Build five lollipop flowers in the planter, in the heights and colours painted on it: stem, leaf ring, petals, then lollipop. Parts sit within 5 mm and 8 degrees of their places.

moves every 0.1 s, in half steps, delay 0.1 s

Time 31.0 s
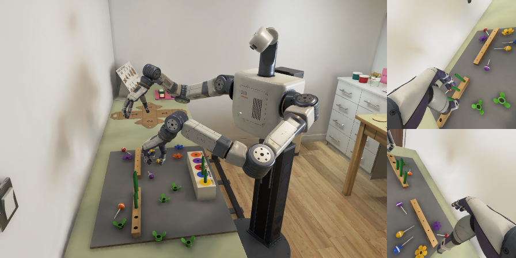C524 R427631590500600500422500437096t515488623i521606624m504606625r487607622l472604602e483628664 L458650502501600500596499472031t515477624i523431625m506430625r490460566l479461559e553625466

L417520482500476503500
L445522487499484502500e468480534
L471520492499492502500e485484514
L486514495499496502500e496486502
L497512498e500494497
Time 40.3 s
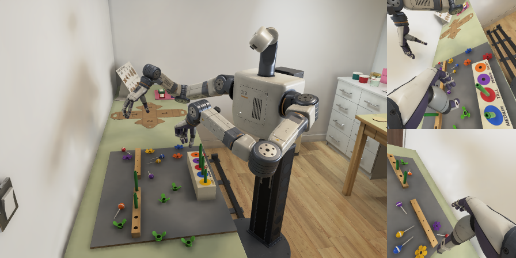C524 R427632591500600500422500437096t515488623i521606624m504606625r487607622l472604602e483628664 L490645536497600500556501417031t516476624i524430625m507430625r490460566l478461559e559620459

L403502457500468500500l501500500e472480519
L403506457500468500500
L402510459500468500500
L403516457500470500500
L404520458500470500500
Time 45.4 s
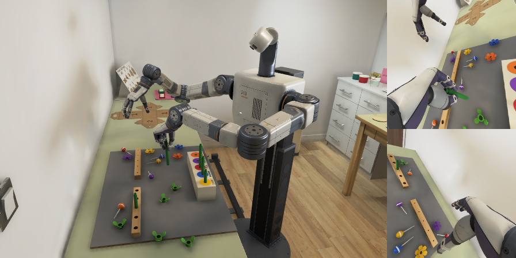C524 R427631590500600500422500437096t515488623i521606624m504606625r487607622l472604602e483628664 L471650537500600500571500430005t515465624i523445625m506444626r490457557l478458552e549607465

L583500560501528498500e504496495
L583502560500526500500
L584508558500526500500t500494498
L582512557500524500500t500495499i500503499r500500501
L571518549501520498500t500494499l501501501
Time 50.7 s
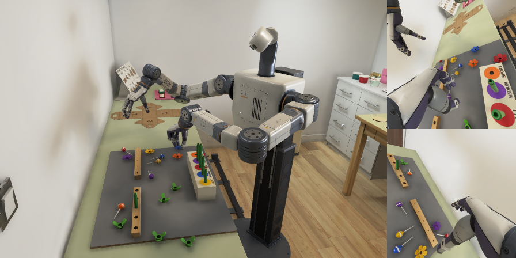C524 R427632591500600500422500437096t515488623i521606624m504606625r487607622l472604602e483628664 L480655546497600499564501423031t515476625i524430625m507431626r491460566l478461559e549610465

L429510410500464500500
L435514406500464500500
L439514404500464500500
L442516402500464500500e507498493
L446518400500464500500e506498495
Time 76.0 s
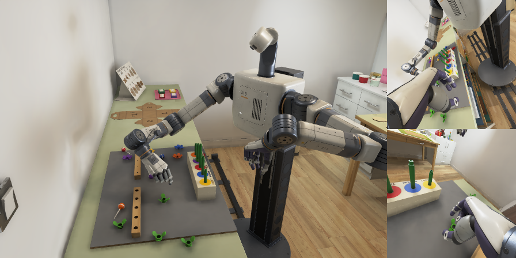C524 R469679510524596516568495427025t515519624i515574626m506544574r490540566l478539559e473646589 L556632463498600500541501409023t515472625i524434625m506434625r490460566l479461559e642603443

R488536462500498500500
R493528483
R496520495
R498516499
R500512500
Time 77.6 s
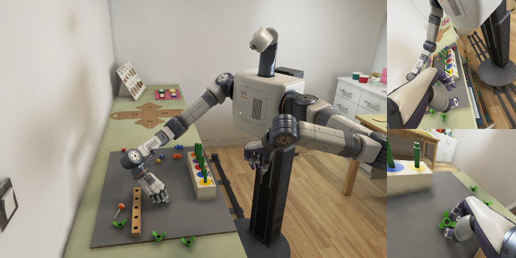C524 R466695500523596517570495428014t515525624i515566626m506544574r490540566l478539559e477644575 L556632463498600500541501409023t515472625i524434625m506434625r490460566l479461559e642603443

Rt499504500i500494500
Rt500505500i501494500
Rt500506500i501494500
Rt500506500i501493500
Rt500505498i501495498
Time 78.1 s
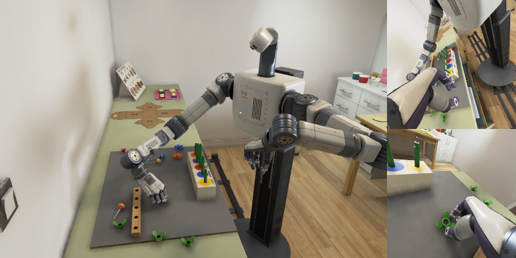C524 R466695500523596516570495428008t516528625i516558626m506544574r490540566l478539559e477644575 L556632464498600500541501409023t515472625i524434625m506434625r490460566l479461559e642603443

Rt500509497i501492496m500500497r500501498l501500498
R500500500t500510497i501492496r500500497
R500494500t500511498i501492498m500500497l501500497
R502480501t500509498i501493498m500500497r500500497
R504464505500502500500t500503499i500496499m500500497r500500497l500500498
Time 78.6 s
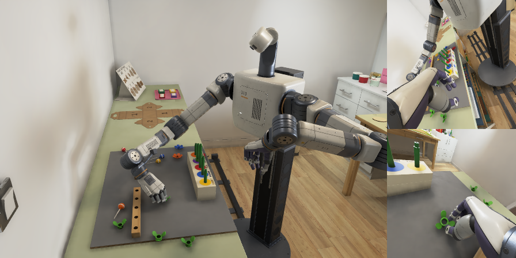C524 R466695500523596517570495429003t515531624i516554625m506544571r490540564l479539558e477644576 L556632464498600500541501409023t515472625i524434625m506434625r490460566l479461559e642603443

R509446511m500500497r500501498l500501498
R519430521500502500500i501496499
R533420533501504498500r500502499
R543414543
R550414553501504498500
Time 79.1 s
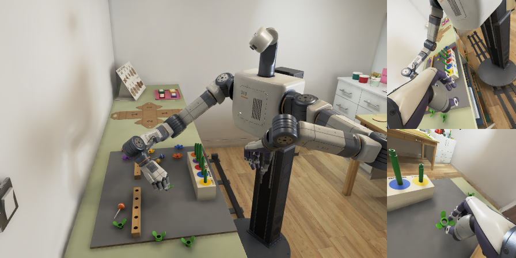C524 R470680504523596516568496427003t515531624i517554625m506544567r490541560l479540555e474645584 L556632463498600500541501409023t515472625i524434625m506434625r490460566l479461559e642603443

R555416557500504500500t501505499i500495498
R560422560501504498500t501506499i500494498r500500499l500500499e490504562
R559424562501504498500t502507499i501493498m500501499
R562428564500504497500t501508498i501493497m500501498r500501498l500501498
R565430567500504497500m500500497r500501498
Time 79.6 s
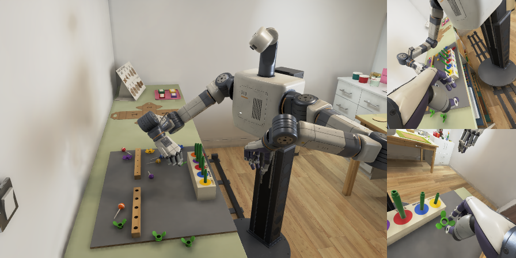C524 R484659519524596515565496424002t515531624i516554625m506544567r490541559l478540554e471647600 L556632464498600501541501409023t515472625i524434625m506434625r490460566l479461559e642603443

R567436568501504498500m500500498
R567440571501504498500m500500498l500500499
R560454563
R547472548501502498500
R531488529
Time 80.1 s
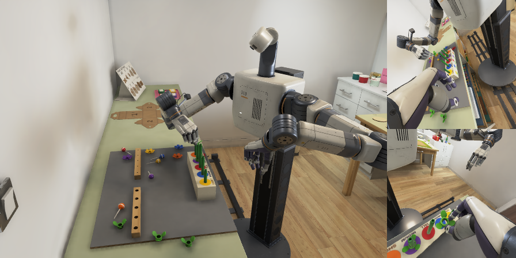C524 R501643537525596514563495422002t515532624i516554625m507545564r490542557l478541552e470647612 L556632464498600500541501409023t515472625i524434625m506434625r490460566l479461559e642603443

R517498514t502506499i501494498r500500499
R506504505t501503499i500496499m500500501r499500500l501500501
R502506501m500500502r500500502
R502508501m500499503r500499502l501499502
R502510501r500499502
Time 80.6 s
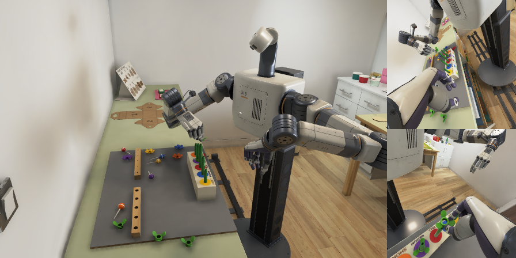C524 R505642541525596514562495422003t515531624i516554625m507545565r490542558l478541552e471647616 L556632463498600500541501409023t515472625i524434625m506434625r490460566l479461559e642603443

R500510500
R498508499
R498506499
hold
hold
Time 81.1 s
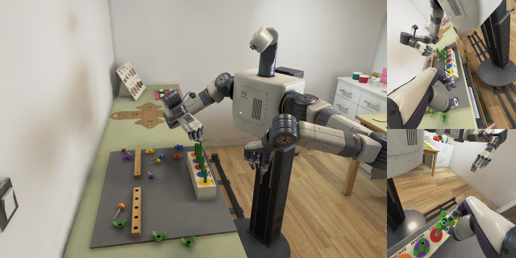C524 R506644541525596514562495422003t515531624i516554625m507544567r490541560l479540554e472648617 L556632463498600500541501409023t515472625i524434625m506434625r490460566l479461559e642603443

hold
R498502499502502497500
R497506498503506492500
R495510496505508489500
R496512499
R499512502
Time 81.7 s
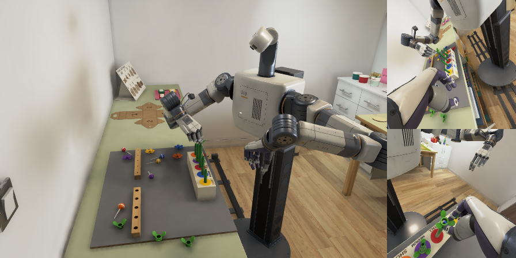C524 R505646541530594515559494420003t515531624i516554625m507544567r490541560l479540554e472649617 L556632463498600500541501409023t515472625i524434625m506434625r490460566l479461559e642603443

R502512501
R501512498
R500512500
R500512500
R500510500
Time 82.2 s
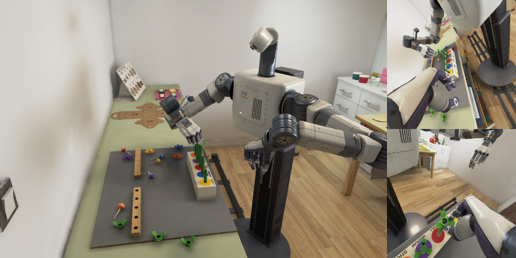C524 R505649541531594516559494419003t515531624i516554625m507544567r490541560l479540554e474650619 L556632463498600500541501409023t515472625i524434625m506434625r490460566l479461559e642603443

R500506500
hold
hold
R500514500
R500530500
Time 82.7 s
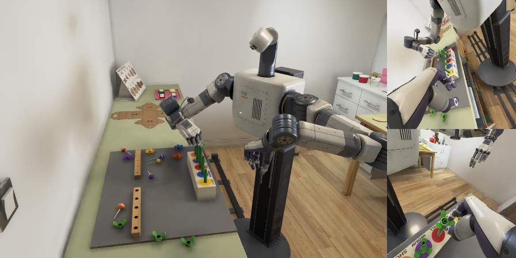C524 R505650541531594516559494419003t515531624i516554625m507544567r490541560l479540554e474651619 L556632463498600500541501409023t515472625i524434625m506434625r490460566l479461559e642603443

R500550500
R500562500
R500572500
R500576500
R500570500
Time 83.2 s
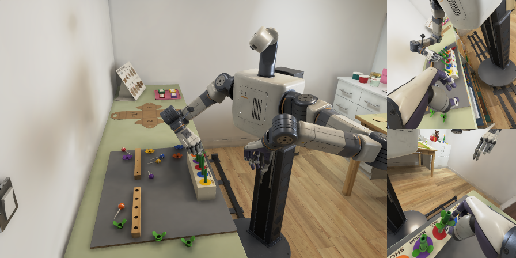C524 R505663541531594516559494419003t515531624i516554625m507544567r490541560l479540554e478655624 L556632464498600500541501409023t515472625i524434625m506434625r490460566l479461559e642603443

R500558500
R500542500
R500530500
R500516497
R501508498
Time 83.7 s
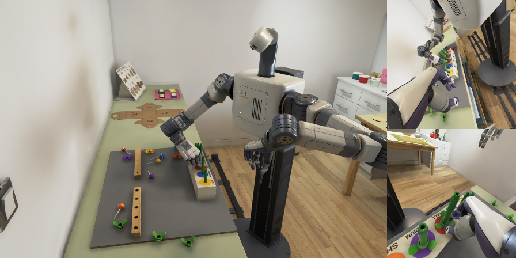C524 R505677541531594516559494419003t515531624i516554625m507544567r490541560l479540554e483658628 L556632464498600500541501409023t515472625i524434625m506434625r490460566l479461559e642603443

R500502500
hold
hold
Rt500502500i500498499m500500501
R500498500t500499500i500499500m500500499
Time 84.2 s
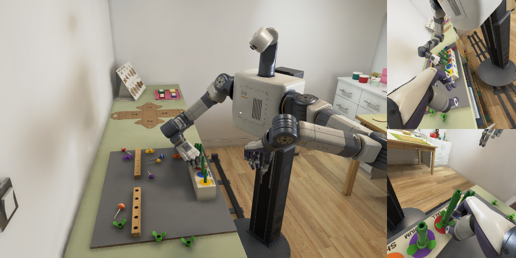C524 R505678541531594516559494419003t515531624i516554625m507544567r490541560l479540554e483658628 L556632463498600500541501409023t515472625i524434625m506434625r490460566l479461559e642603443

R500496500t500498500i500502500m500500499
R498494499t500496500i499504500m500500499
R498490499t500490500i499516500m500500502r500500502l500500501
R498484499t500486500i499520500r500499503l500500503
R497470498t500492500i499515500m500500502r500499505
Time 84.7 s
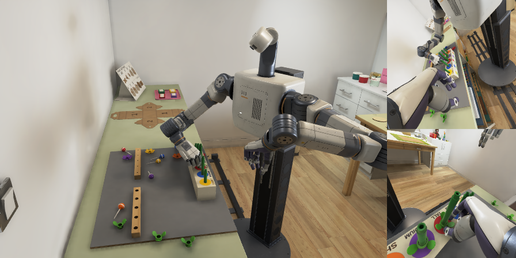C524 R505676541531594516559494419015t515524624i515564625m507544567r490541561l478540555e483658627 L556632464498600500541501409023t515472625i524434625m506434625r490460566l479461559e642603443

R491452496t500498500m500500502r500499503l500500503
R486428492m500500506r500500502
R484406488r500500502e469474458
R482396484l500500501e466470448
R479396478
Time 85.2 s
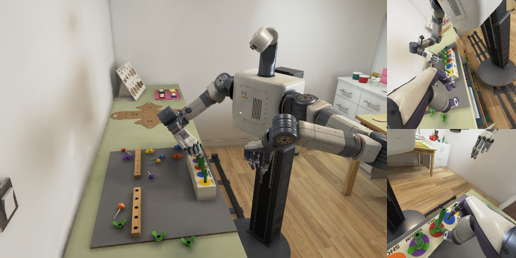C524 R502662539531594516559494419025t515519624i515574625m507543573r490540565l478540558e477654622 L556632464498600500541501409023t515472625i524434625m506434625r490460566l479461559e642603443

R475404467
R472410453l501499501e457442430
R470422436e458432428
R464436423502502501500e469436423
R463454414500512500500
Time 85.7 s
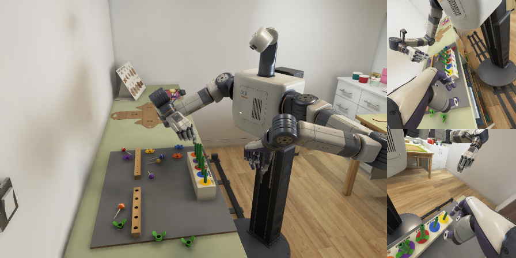C524 R495636527531594516559495419025t515519624i515574625m507544574r490540566l479539559e467641605 L556632464498600500541501409023t515472625i524434625m506434625r490460566l479461559e642603443

R462466406499524502500
R461478403499538502500
R461484403498546503500
R461492403498552503500
R462498402498554503500
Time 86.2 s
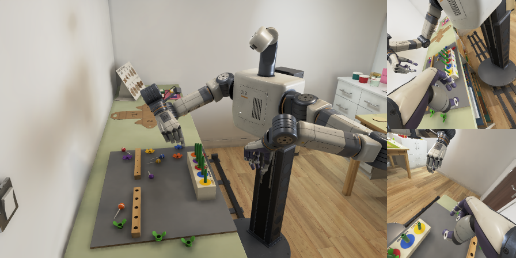C524 R485628502533594507534495406025t515519624i515574625m507544574r490540566l479539559e465631588 L556632464498600500541501409023t515472625i524434625m506434625r490460566l479461559e642603443

R462504402498556503500
R462510399498558503500
R462518402499556504500
R464526403499556504500
R467538405499556504500
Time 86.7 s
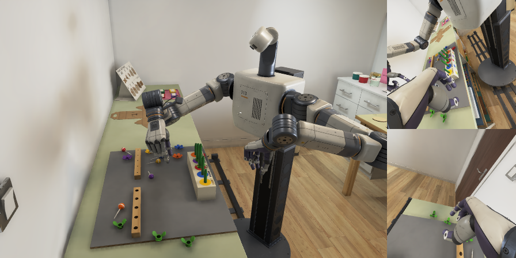C524 R475630476530595492486496401025t515519624i515574625m507544574r490540566l479539559e468627576 L556632464498600500541501409023t515472625i524434625m506434625r490460566l479461559e642603443

R468548411499554504500
R472562419499550504500
R476576431498544503500
R481592447499530502500
R485602462499514502500
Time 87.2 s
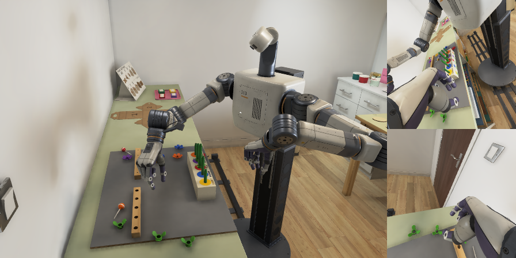C524 R468645454522596481447495416025t515519624i515574625m507544574r490540566l479539559e475627564 L556632463498600500541501409023t515472625i524434625m506434625r490460566l479461559e642603443

R490610476
R493614485
R497612490e522536501
R498608496e519532501
R498592499
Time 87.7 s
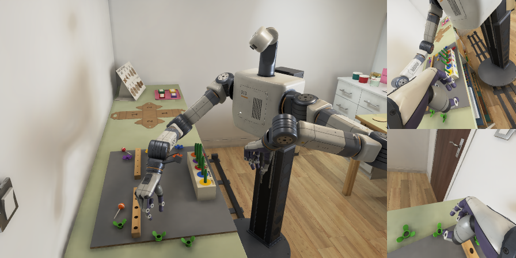C524 R466673449521596480444495417025t515519624i515574625m507544574r490540566l479539559e482636561 L556632464498600500541501409023t515472625i524434625m506434625r490460566l479461559e642603443

R500576500
R500554500
R500536500
R500522500
R500510500
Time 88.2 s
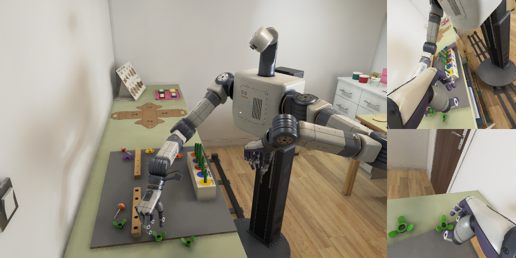C524 R466688449521596480444495417025t515519624i515574625m507544574r490540566l479539559e486642560 L556632463498600500541501409023t515472625i524434625m506434625r490460566l479461559e642603443

R500504500
hold
hold
hold
R500512500t500505500i500495500
R501524498
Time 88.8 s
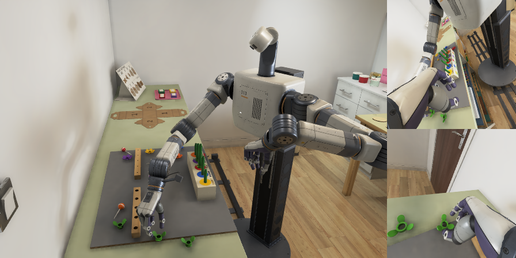C524 R466689449521596480444495417025t515519624i515574625m507544574r490540566l479539559e487642560 L556632464498600500541501409023t515472625i524434625m506434625r490460566l479461559e642603443

R501528498i500495500
R500524500t500504500i500495500
R500516500i500495500
R500508500t499504500i500495500
Rt500504500i501495500
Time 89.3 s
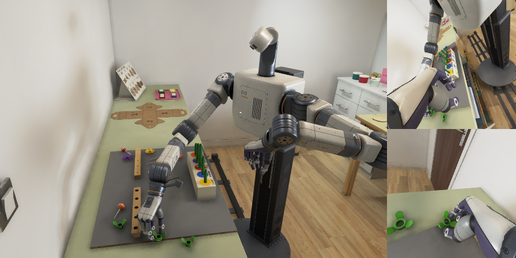C524 R466695449521596480444495417014t515526624i515566625m507544574r490540566l479539559e489643559 L556632463498600500541501409023t515472625i524434625m506434625r490460566l479461559e642603443

Rt500504500i501495500
Rt500504500i500495500
Rt500504500i500495500
Rt500504500i501495500
Rt500502499i500497499
